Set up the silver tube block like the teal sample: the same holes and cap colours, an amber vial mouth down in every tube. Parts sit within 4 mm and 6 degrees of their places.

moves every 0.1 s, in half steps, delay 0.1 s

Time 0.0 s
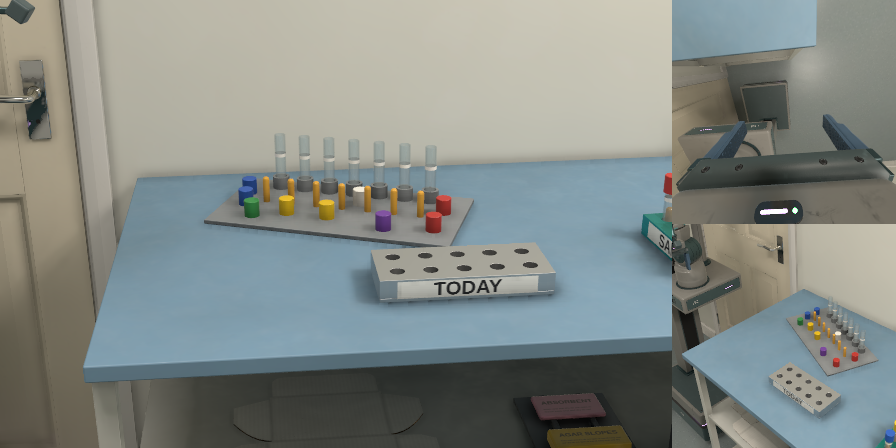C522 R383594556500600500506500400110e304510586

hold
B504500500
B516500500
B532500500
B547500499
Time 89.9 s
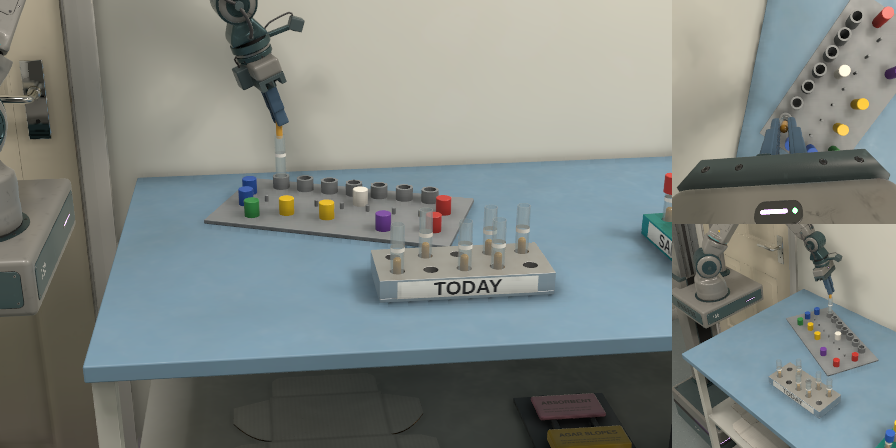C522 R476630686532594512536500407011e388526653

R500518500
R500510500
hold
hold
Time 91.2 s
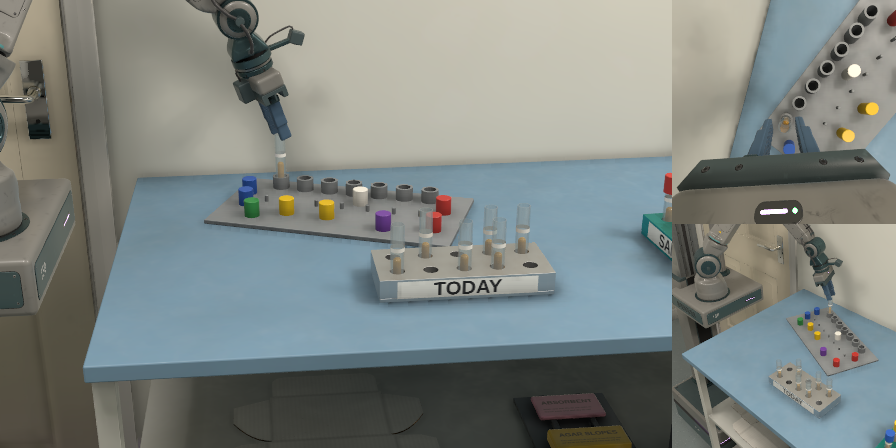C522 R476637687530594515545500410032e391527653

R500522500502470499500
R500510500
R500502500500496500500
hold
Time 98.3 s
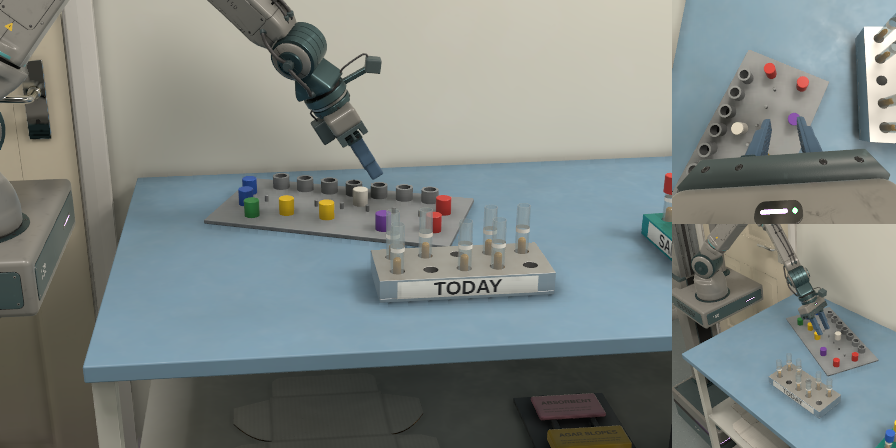C522 R514638639551586509518499402036e416530633

R488540597503508489500
R489540588502506491500
R492540567502506493500
R494534547501504496500
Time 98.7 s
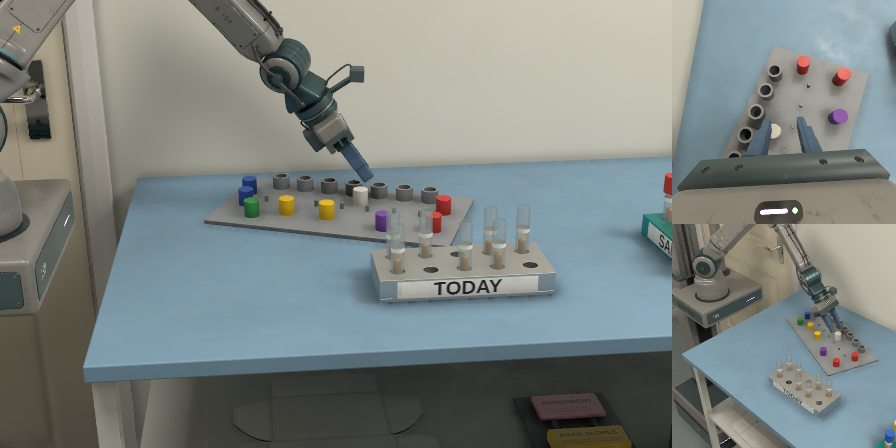C522 R512646658557582507513500401036e414536646

R496524524
R500512508
hold
hold
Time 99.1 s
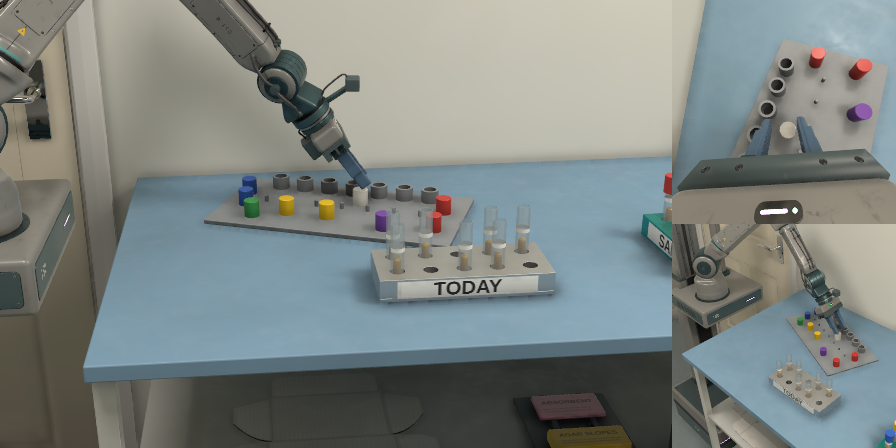C522 R512650663558581506511500401036e415540651

hold
R501510496
R500522492
R502536491
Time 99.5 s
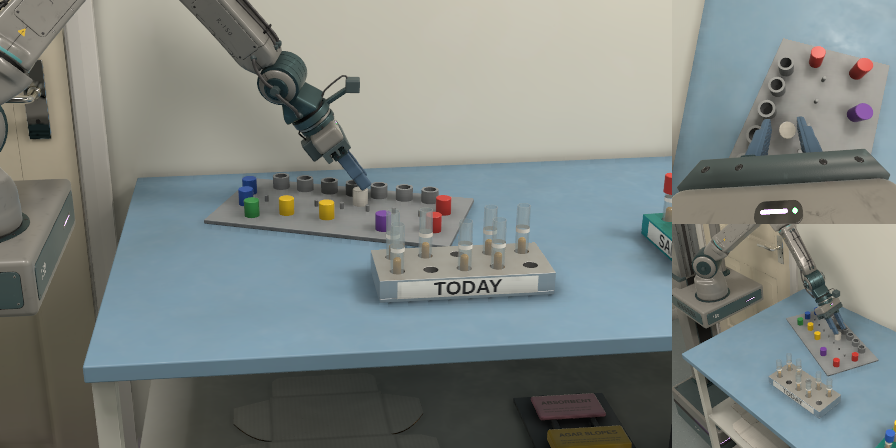C522 R512651662558581507512500401036e416540650

R501538498
R500528500
hold
hold
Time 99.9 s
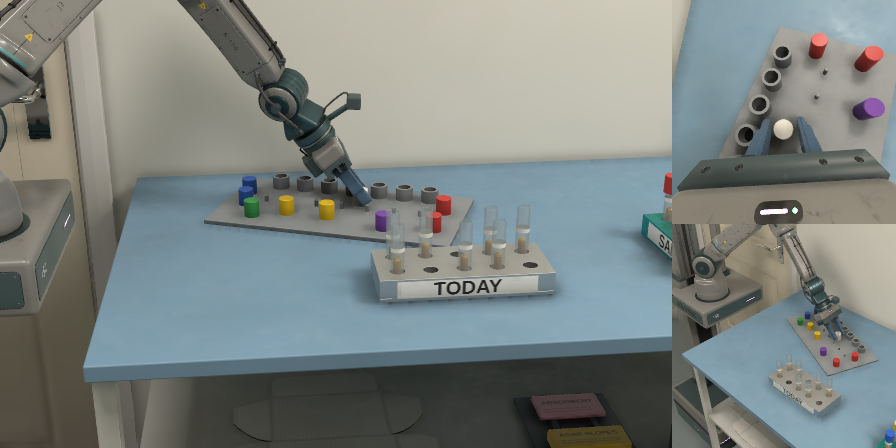C522 R512658662558581507512500401036e421542647

R500498500
hold
R500500500500500500486
hold
R500500500
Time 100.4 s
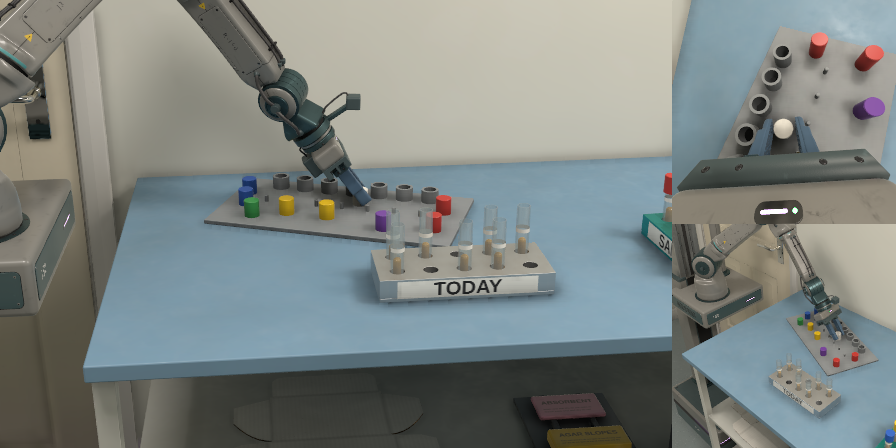C522 R512658662558581507512500401025e421542647

hold
R500494500
R500482500
R511466487
R528452465
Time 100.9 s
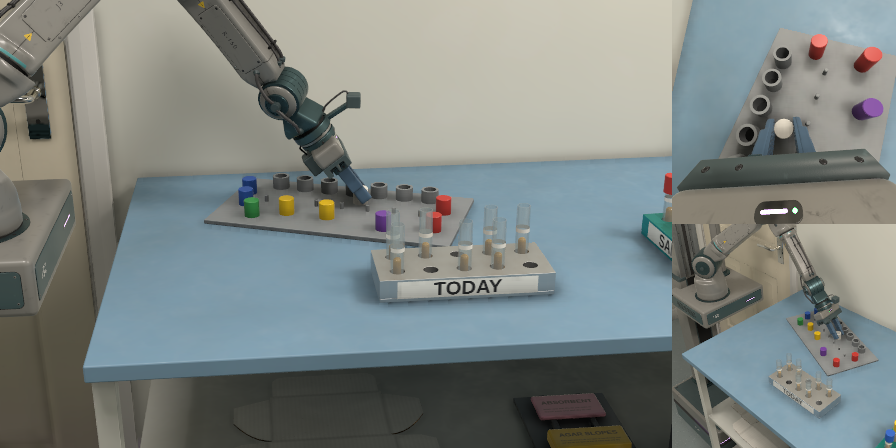C522 R512656662558581507512500401025e420541647

R548446441
R558448426
R565456420e526496458
R567462419e530502458
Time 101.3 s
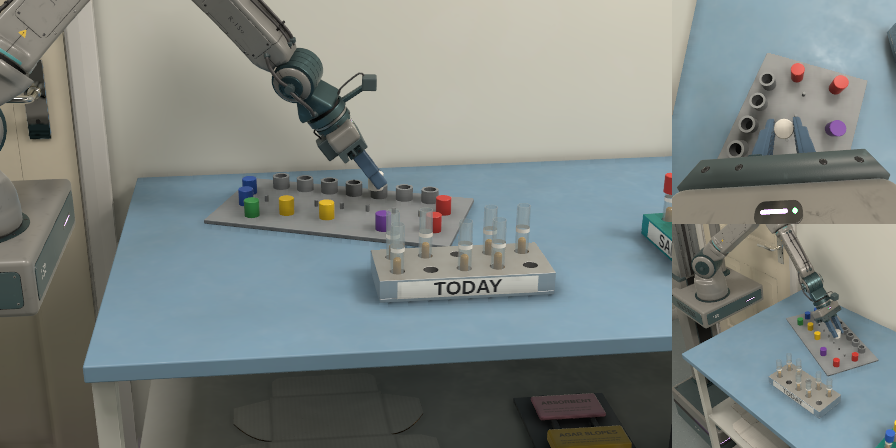C522 R520647652558581507512500401025e420539642

R569466419499500498500e532508460
R568468417e534514457
R570470414e536518459
R570470414e538522458
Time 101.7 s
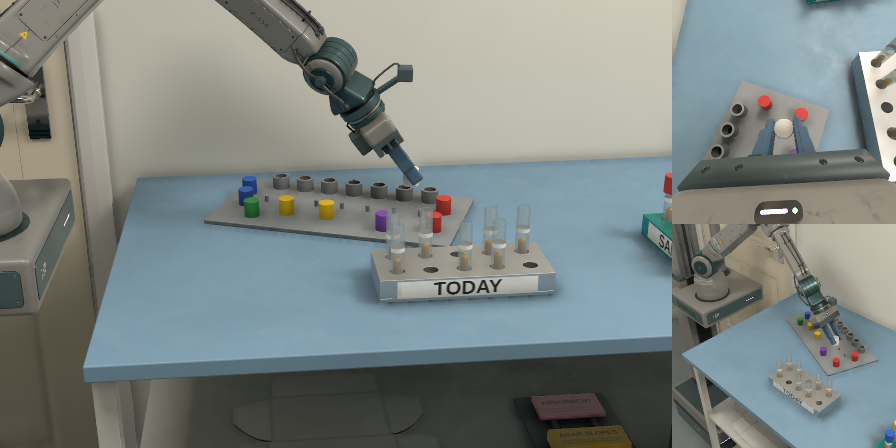C522 R533640635558581506512499401025e426540634

R568472417e540526458
R568474417e540532458
R570474414
R571476414
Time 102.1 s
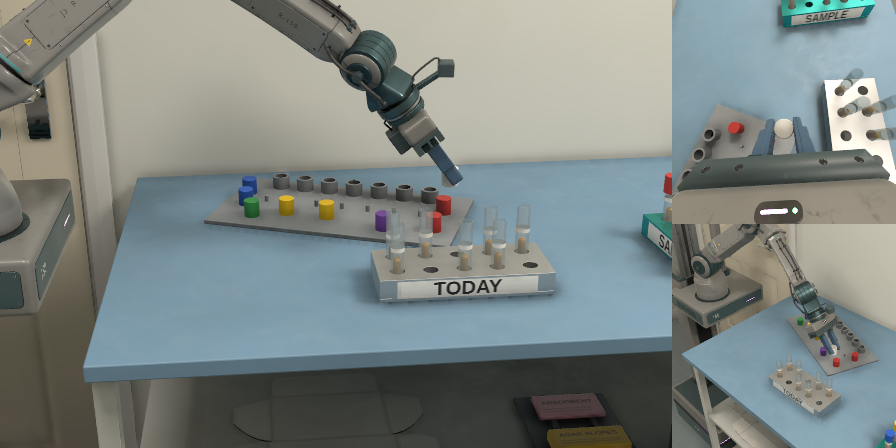C522 R547634618558581507512500401025e434545626

R570478414
R570482414
R563490422
R553500435
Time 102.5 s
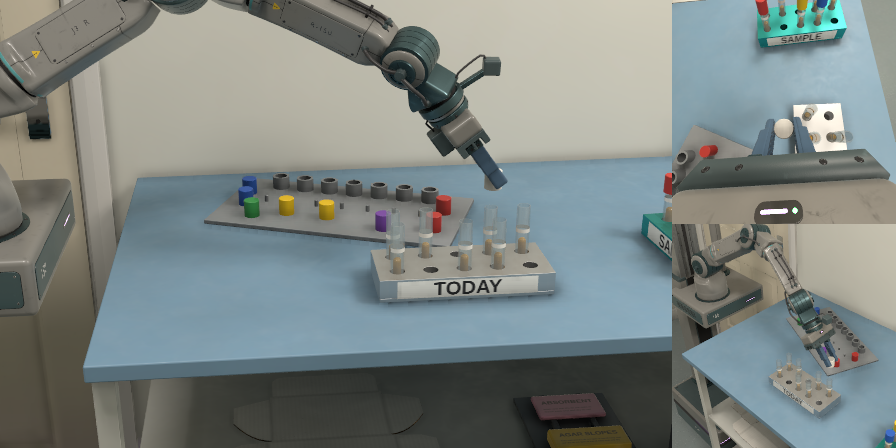C522 R561630601558581507512500401025e444555616

R536506457501502498500
R517508479
R505506495
R501502502
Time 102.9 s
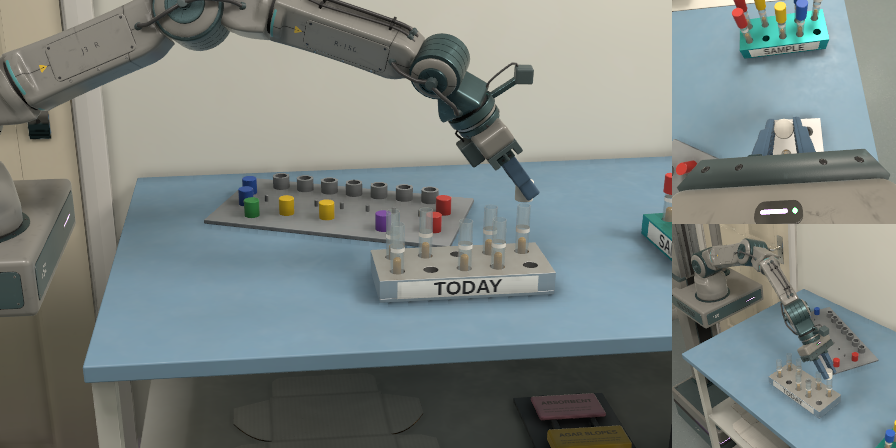C522 R568631591558581507511500401025e449565608

hold
R501502502
hold
hold
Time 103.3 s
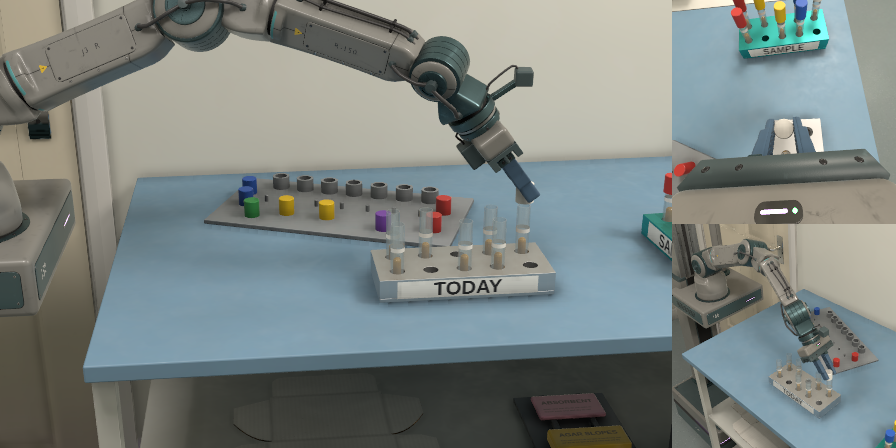C522 R568631592559581507511500401025e449565608

hold
R501502504
R502506508
R502508508
R501508502
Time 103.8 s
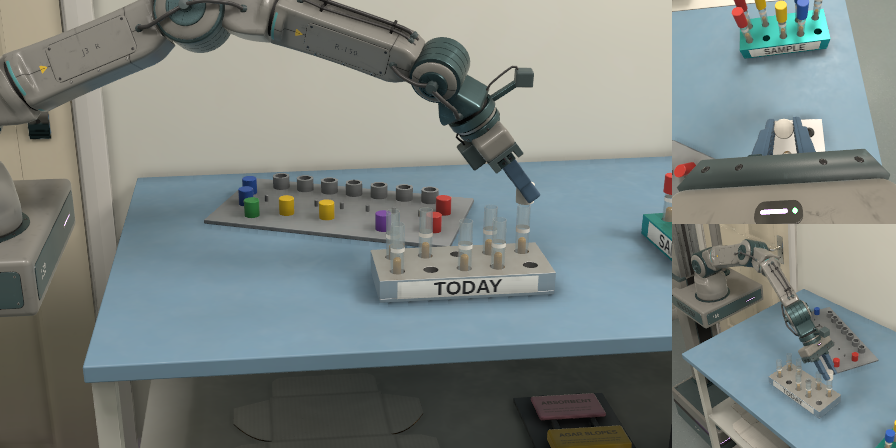C522 R569632592559581507511500401025e450566608

R500510500
R500518500
R500526500
R500530500
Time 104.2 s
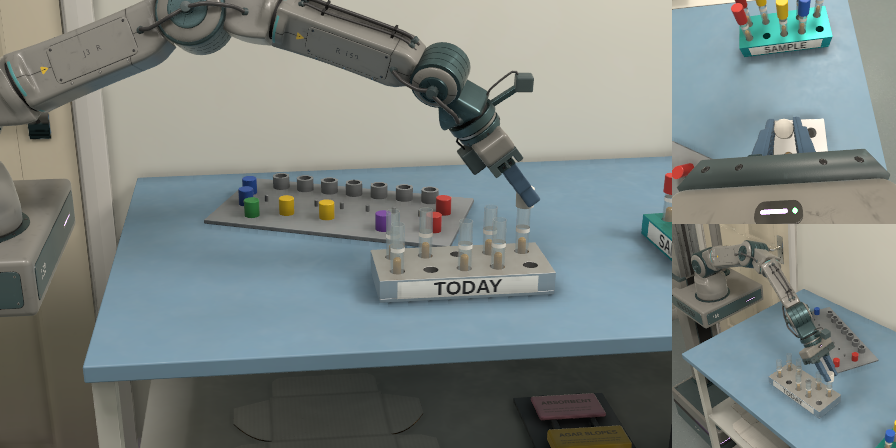C522 R569634593559581507511500401025e450567609

R499526498
R500518500
R500510500
hold
